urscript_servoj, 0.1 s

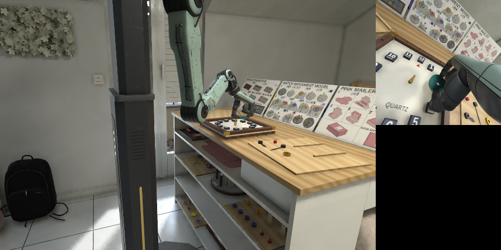R joints -36 6 111 -27 -90 40, 530 232 84, 0 -1 -100, 98 -19 0, 28, tips 22 24 129, 23 88 130, 8 54 76, -14 51 68. Torso joints 725. Base. Camera -231 -804 371, 37 90 -25, 93 -38 0
servoj([-0.6340, 0.1106, 1.9406, -0.4658, -1.5781, 0.7017])
rq_move(193)
set_thumb([0.022, 0.024, 0.129])
set_index([0.023, 0.088, 0.130])
set_middle([0.008, 0.054, 0.076])
set_ring([-0.014, 0.051, 0.068])
set_torso([0.725])
set_base([0.000, 0.000, 0.0000])

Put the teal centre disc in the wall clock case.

servoj([-0.7165, 0.1823, 1.8500, -0.4944, -1.5915, 0.7774])
rq_move(226)
set_thumb([0.024, 0.041, 0.123])
set_index([0.025, 0.071, 0.124])
set_middle([0.008, 0.053, 0.076])
set_ring([-0.014, 0.051, 0.067])
set_base([0.000, 0.000, -0.0002])
